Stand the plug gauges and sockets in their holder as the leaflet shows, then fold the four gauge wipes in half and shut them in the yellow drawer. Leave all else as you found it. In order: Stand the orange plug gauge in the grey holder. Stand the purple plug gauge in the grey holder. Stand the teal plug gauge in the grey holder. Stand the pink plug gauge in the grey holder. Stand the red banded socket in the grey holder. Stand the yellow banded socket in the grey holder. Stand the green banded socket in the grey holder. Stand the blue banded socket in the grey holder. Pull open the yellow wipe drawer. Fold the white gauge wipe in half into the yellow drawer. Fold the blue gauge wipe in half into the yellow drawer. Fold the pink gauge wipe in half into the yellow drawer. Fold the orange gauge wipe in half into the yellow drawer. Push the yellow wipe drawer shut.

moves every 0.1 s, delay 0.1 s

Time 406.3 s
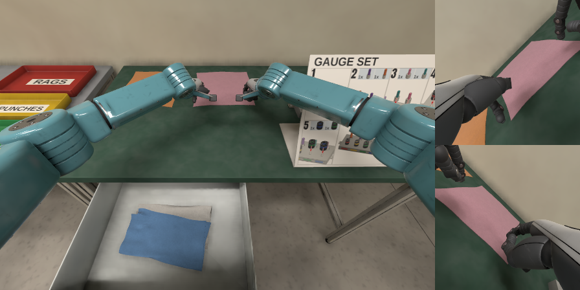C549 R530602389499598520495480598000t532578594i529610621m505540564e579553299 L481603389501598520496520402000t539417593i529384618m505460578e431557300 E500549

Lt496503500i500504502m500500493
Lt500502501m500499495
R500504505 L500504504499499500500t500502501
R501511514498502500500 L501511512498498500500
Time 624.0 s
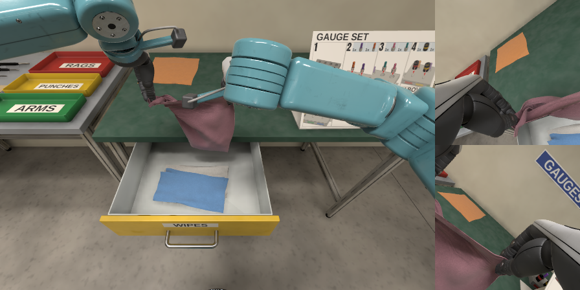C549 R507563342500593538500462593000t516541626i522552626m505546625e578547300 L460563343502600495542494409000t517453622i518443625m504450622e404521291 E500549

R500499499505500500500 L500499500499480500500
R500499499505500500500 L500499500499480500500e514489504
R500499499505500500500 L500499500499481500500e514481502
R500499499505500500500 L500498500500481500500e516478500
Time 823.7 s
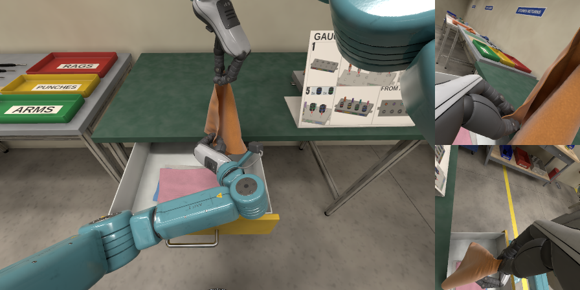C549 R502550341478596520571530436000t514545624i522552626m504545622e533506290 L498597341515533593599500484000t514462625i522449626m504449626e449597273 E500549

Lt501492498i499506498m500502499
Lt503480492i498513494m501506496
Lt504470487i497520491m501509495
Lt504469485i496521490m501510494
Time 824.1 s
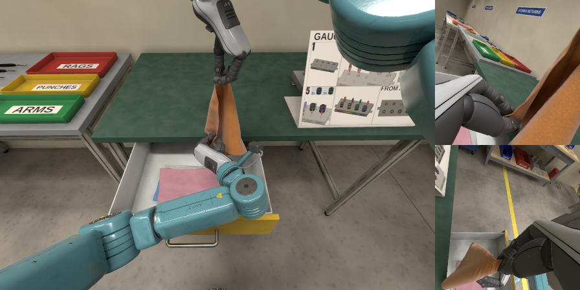C549 R502550341478596520571529436000t514545624i522552626m504545622e533506290 L498597341515533593599500484000t514459625i523450625m504451625e449597273 E500549

hold
Lm501509495
hold
hold
Lt505470486
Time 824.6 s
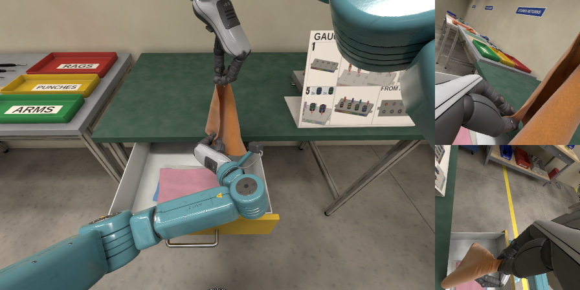C549 R502550341478596520571529436000t514545624i522552626m504545622e533506290 L498597341515533593599500484000t513459625i522451625m503452625e449597273 E500549

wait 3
R502500499500494499500 L494498498498505504500e488504497
R504500498500489498500 L487496497495509508500e478508493
R504499497500487497500e511493500 L483496497494511510500e473509491
R503500497500486497500e512495502 L483495497495511510500e473507492
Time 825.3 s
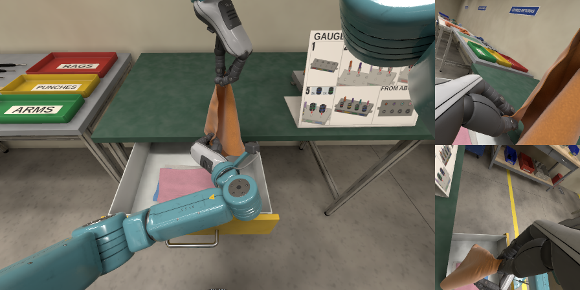C549 R503550340478596518577528443000t514545624i522552626m504545622e536503290 L495596340521538590597506475000t513459624i522451625m503452625e442599271 E500549

R504501497500486498500 L484495498495511509500e472502496
R504501497500487498500e513496502 L484494498494511509500e472498499
R504500497501487497500e513499504 L485493498494511510500e474499497
R504501497501486497500e512501504 L485493498495511510500e476500494
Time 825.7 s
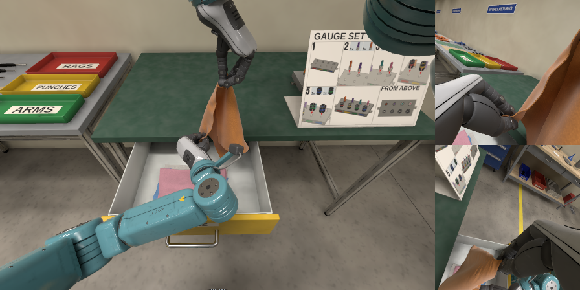C549 R504550339478597514588525460000t514545624i522552626m504545622e541502291 L488594339529549582590516459000t513458624i522451625m503452624e431600270 E500549

R503502497500486497500e511501504 L485494498495511509500e475498496
R503503497500487497500 L485493498494511509500
R503503498500487497500e511504504 L485492498494511509500
R503502497500486498500 L485492498494511510500
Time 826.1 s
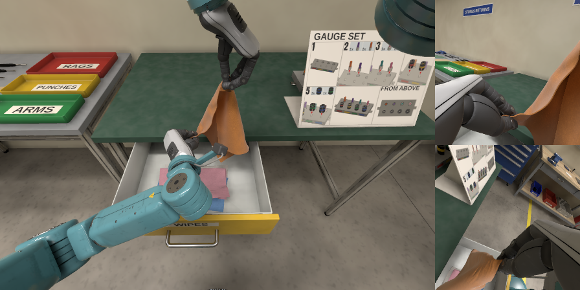C549 R506551338481598510595521478000t514545624i522552626m504545622e546502293 L482592337534559573579524444000t513458624i522450625m503452624e420597269 E500549

R503503497500486498500e511505506 L486492498494512510500
R502503497501486497500 L486491498494512509500
R502504497501486497500 L486492498494511509500
R502504497500487497500e507495498 L487491498495511509500
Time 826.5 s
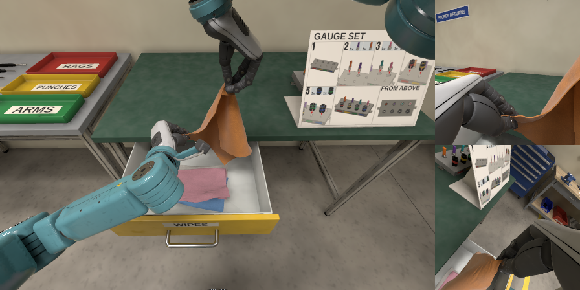C549 R507552336482598507598518498000t514546624i522551626m504545622e550503294 L476589336537570561565528429000t513457624i522450625m503453624e410592270 E500549

R502504498500487497500e504490495 L488490498495511510500
R502504497500486497500e505486492 L487490498494511510500m502508496
R502505497500486498500e505487493 L487490498494511509500
R502505497500487498500e506491495 L487490498494512509500
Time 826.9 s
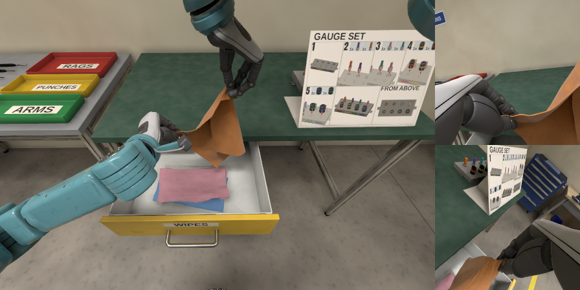C549 R508554335485599504597514518000t514546624i522551626m504546622e552498292 L471585335535579550549530418000t513457624i522450625m503453624e401584272 E500549

R502505497500487497500 L488489498494512510500
R501506497500486497500 L488489498494511510500
R501506497501486498500 L489489498494511509500
R501506497501486498500 L489489498494511509500
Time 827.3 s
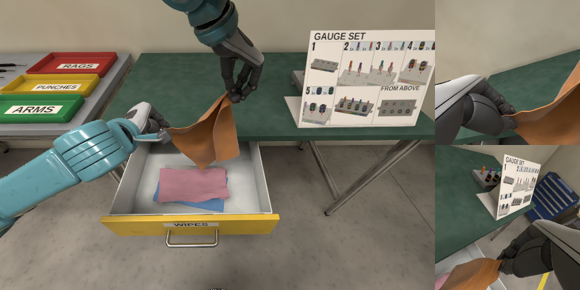C549 R508556334489599502593510537000t514546624i522551626m504546622e555497291 L466581333531588537530528409000t513457624i522450625m503453624e394576273 E500549

R500506497500486497500 L489489498494511509500
R499507497500486497500 L489489498494511510500e487477503
R500507497500487497500 L489488498494511510500e487473504
R500507497500487498500 L490487498494511509500i496521489e489475503
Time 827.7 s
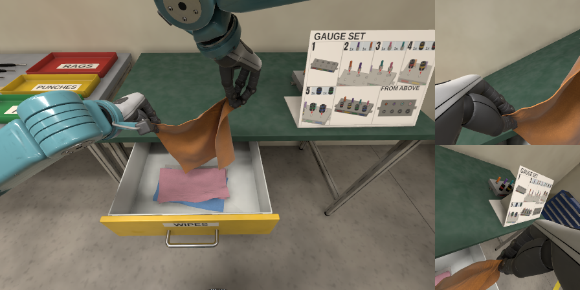C549 R509559332492600500584506555000t514546624i522551626m504546622e558497291 L461577332523594525511523403000t513457624i522450625m503453624e388566274 E500549

R499508497500486498500e508504503 L491487498494512509500
R499509497501486497500 L491488498494512509500
R498509497501486497500 L492488498494511509500
R498508497500487498500 L492487498494511510500
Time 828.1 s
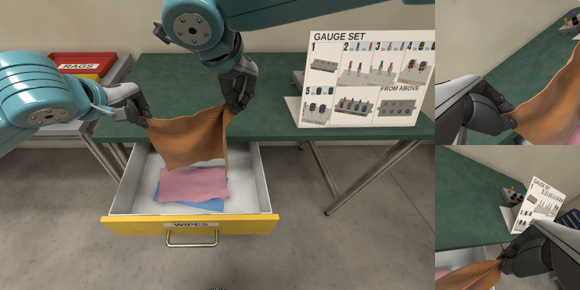C549 R508563331496600500571503570000t514546624i522551626m504546622e560498292 L457572330514598514492515401000t513456624i523450626m503453625e386559275 E500549

R498509497500487498500 L492486498495511510500
R498508497500487498500 L493487498495511509500
R498505498500491498500 L496492499
R499502499 L499497500498502502500
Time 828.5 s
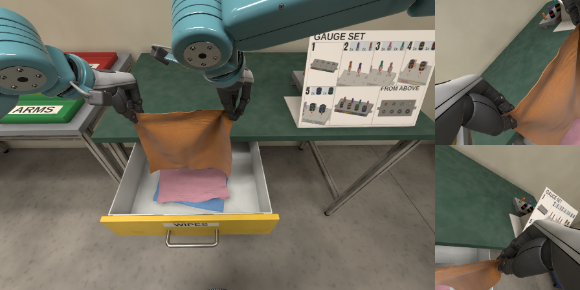C549 R508566330500600500557501582000t513546624i522551626m504546622e562499293 L453566329502600505476506403000t513456624i523450626m503453624e387554278 E500549

hold
L500500500
hold
hold
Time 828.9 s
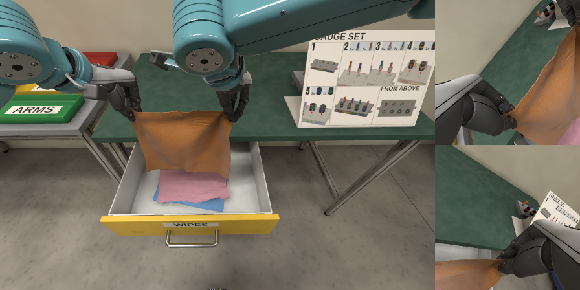C549 R507567330500600500556500583000t513546624i522551626m504546622e562499293 L453566329501600504475504403000t513456624i523450626m503453624e387554278 E500549

hold
hold
hold
hold
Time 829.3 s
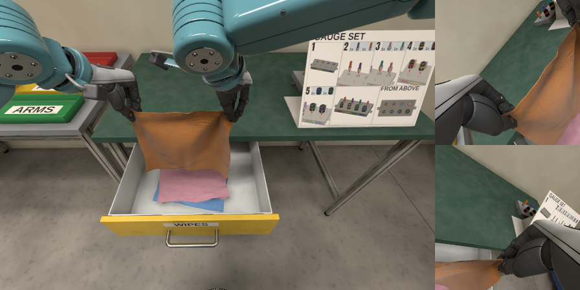C549 R507566330500600500556500583000t513546624i522551626m504546622e562499293 L453566329501600504475504403000t513456624i523450626m503453624e387554278 E500549

hold
hold
hold
hold
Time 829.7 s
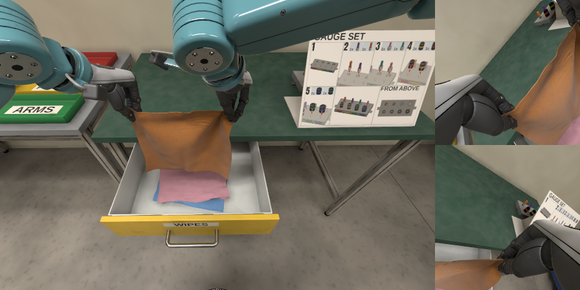C549 R507566330500600500556500583000t513546624i522551626m504546622e562499293 L453566329501600504475504403000t513456624i523450626m503453624e387554278 E500549

hold
hold
hold
hold
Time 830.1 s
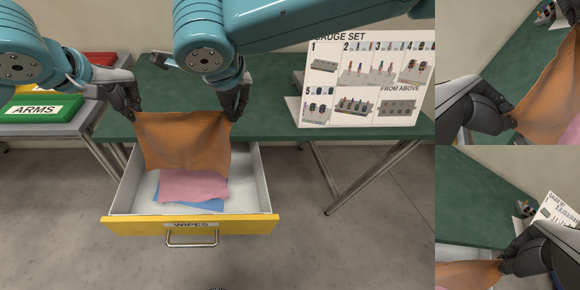C549 R507566330500600500556500583000t513546624i522551626m504546622e562499293 L453566329501600504475504403000t513456624i523450626m503453624e387554278 E500549

hold
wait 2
R502509495 L502510494
R503517490 L503519488
R504522487 L504524484
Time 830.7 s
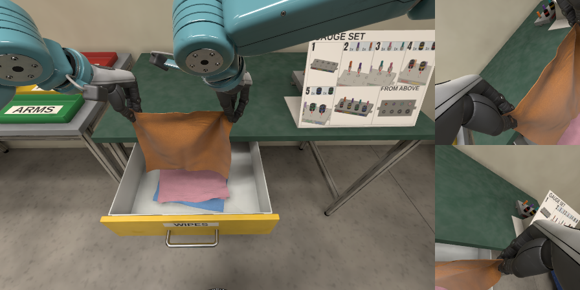C549 R508569329500600500556500583000t513546624i522551626m504546622e562500293 L454569328501600504475505403000t513456624i523450626m503453624e386556276 E500549

R504522487 L504523484
R504521487e500504502 L504523485
R504520487e499504502 L504522486
R503517491e498504502 L502518490
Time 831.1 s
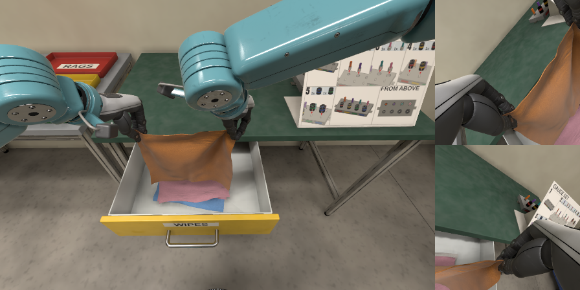C549 R510577323500600500556500583000t513546624i522551626m504546622e562502294 L455578321501600504475505403000t513456624i523450626m503453624e384560273 E500549

R501513495 L501513494
R501511498 L501511496
R501510498 L501511497
R500510498 L500511497
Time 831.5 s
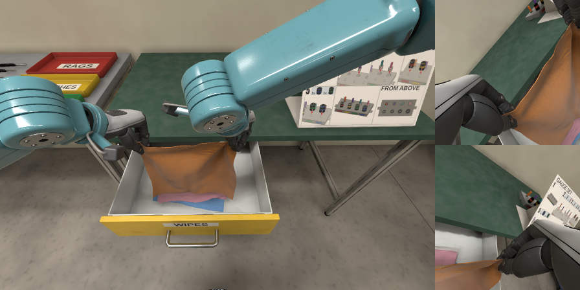C549 R510583321500600500556500583000t513546624i522551626m504546622e562504295 L456584318501600504475505403000t513456624i523450626m503453624e383562270 E500549

R500510498 L500511497
R500511498 L500511498
R500512499 L500512499
R500513499 L500513499
